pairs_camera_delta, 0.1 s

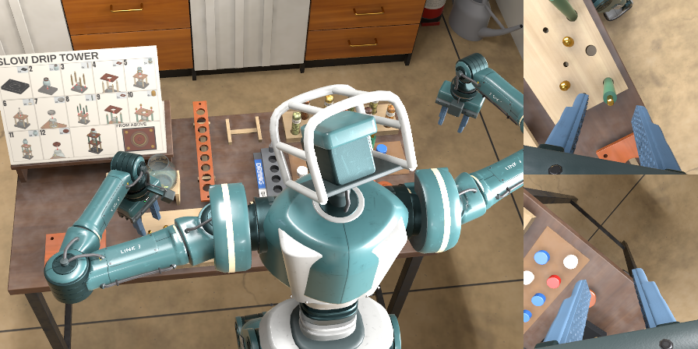R 505 -135 1952, -3 59 81, 88 40 -26, 44. L -275 118 1782, 10 65 75, -56 66 -50, 46. Base. Camera 1708, 3 -59 -81

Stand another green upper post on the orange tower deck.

R: position x=+0 y=+0 z=+0 | L: position x=+0 y=+3 z=+4
